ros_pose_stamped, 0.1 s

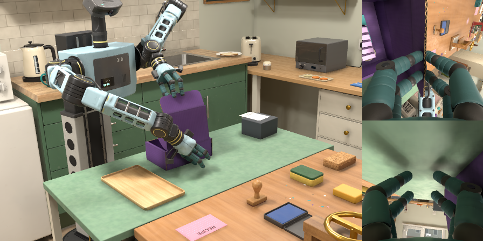R 609 -36 34, 25 63 -74, -96 26 -10, 30, tips 19 -23 131, 19 23 131, -19 22 131, -19 -23 131. L 495 -23 262, 73 -19 -66, 64 -17 75, 0, tips 19 7 131, 19 -6 129, -19 -6 130, -19 7 132. Base. Camera 1486 -1147 653, -62 72 -31, 76 65 -4
right_pose: {position: {x: 0.6090, y: -0.0355, z: 0.0336}, orientation: {x: -0.582, y: 0.728, z: 0.180, w: 0.315}}
right_gripper: {position: 0.0299}
right_thumb: {thumb_x: 0.0188, thumb_y: -0.0228, thumb_z: 0.1312}
right_index: {index_x: 0.0186, index_y: 0.0233, index_z: 0.1315}
right_middle: {middle_x: -0.0186, middle_y: 0.0217, middle_z: 0.1311}
right_ring: {ring_x: -0.0186, ring_y: -0.0233, ring_z: 0.1311}
left_pose: {position: {x: 0.4947, y: -0.0225, z: 0.2616}, orientation: {x: 0.721, y: 0.557, z: 0.253, w: 0.326}}
left_gripper: {position: 0.0000}
left_thumb: {thumb_x: 0.0185, thumb_y: 0.0071, thumb_z: 0.1308}
left_index: {index_x: 0.0186, index_y: -0.0059, index_z: 0.1294}
left_middle: {middle_x: -0.0186, middle_y: -0.0060, middle_z: 0.1296}
left_ring: {ring_x: -0.0186, ring_y: 0.0069, ring_z: 0.1315}
base: {forward: 0.0000, left: 0.0000, turn_left: 0.000}

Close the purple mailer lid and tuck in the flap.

right_pose: {position: {x: 0.6097, y: -0.0355, z: 0.0329}, orientation: {x: -0.581, y: 0.729, z: 0.180, w: 0.315}}
right_gripper: {position: 0.0298}
right_thumb: {thumb_x: 0.0188, thumb_y: -0.0223, thumb_z: 0.1314}
right_middle: {middle_x: -0.0186, middle_y: 0.0232, middle_z: 0.1311}
right_ring: {ring_x: -0.0186, ring_y: -0.0234, ring_z: 0.1317}
left_pose: {position: {x: 0.4791, y: -0.0184, z: 0.2314}, orientation: {x: 0.694, y: 0.537, z: 0.294, w: 0.379}}
left_thumb: {thumb_x: 0.0185, thumb_y: -0.0112, thumb_z: 0.1207}
left_index: {index_x: 0.0186, index_y: 0.0167, index_z: 0.1156}
left_middle: {middle_x: -0.0186, middle_y: 0.0166, middle_z: 0.1158}
left_ring: {ring_x: -0.0186, ring_y: -0.0216, ring_z: 0.1133}
base: {forward: -0.0001, left: 0.0001, turn_left: 0.000}
